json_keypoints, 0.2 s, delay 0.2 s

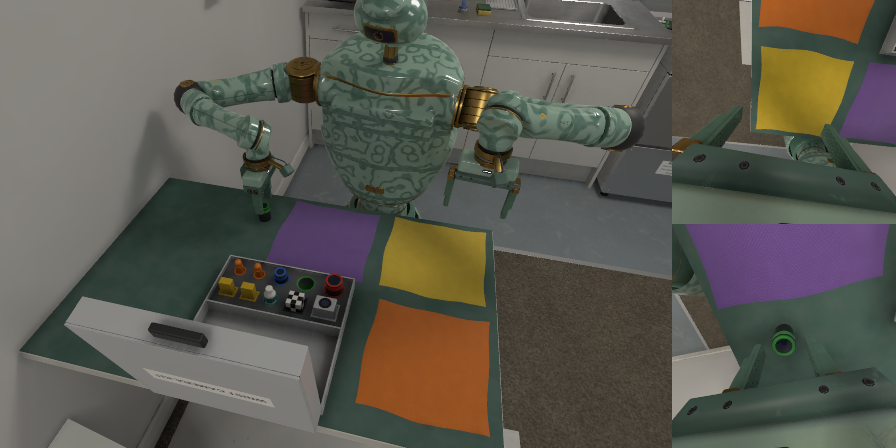R 406 -249 62, -1 0 -100, 99 11 -1, 56. L 410 275 208, 0 0 -100, 0 -100 0, 110. Base. Camera 1160 207 798, -69 -23 -69, -33 95 1
{"right": {"points": [406.9, -248.8, 182.3, 368.5, -253.2, 62.6, 443.5, -244.6, 62.0]}, "left": {"points": [409.7, 274.8, 327.8, 410.2, 210.0, 207.7, 410.0, 340.0, 208.0]}, "base": [0.0, 0.0, 0.000]}

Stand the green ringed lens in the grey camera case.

{"right": {"points": [406.1, -249.1, 169.4, 367.8, -253.4, 49.7, 442.9, -244.9, 49.2]}, "left": {"points": [409.6, 274.6, 327.9, 410.1, 209.9, 207.8, 410.0, 339.9, 208.0]}, "base": [-0.1, 0.0, 0.000]}
